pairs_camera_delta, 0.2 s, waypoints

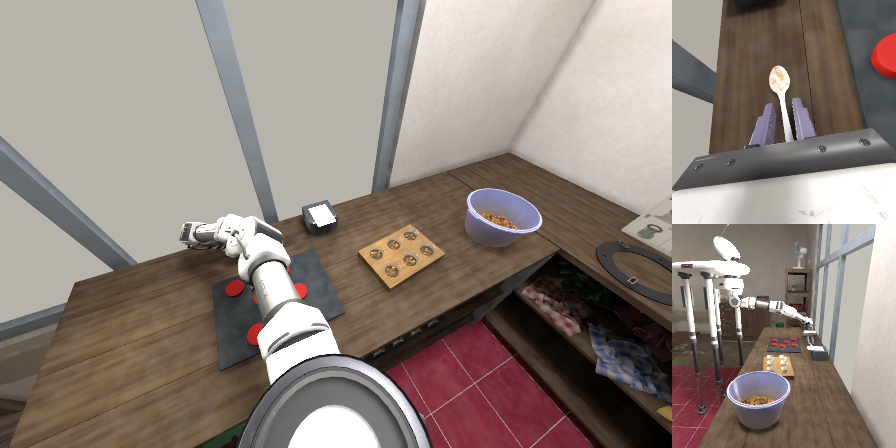R -310 86 871, 62 24 75, 51 60 -62, 25. Base. Head -1 45. Camera 1456, 0 -70 -71

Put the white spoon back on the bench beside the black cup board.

position x=+0 y=+0 z=-1 rotation rx=-0.2 ry=-0.3 rz=+0.3 grip=+6 | base forward=+0 left=+0 turn_left=+0.0 | head pan=-0.2 tilt=-0.4
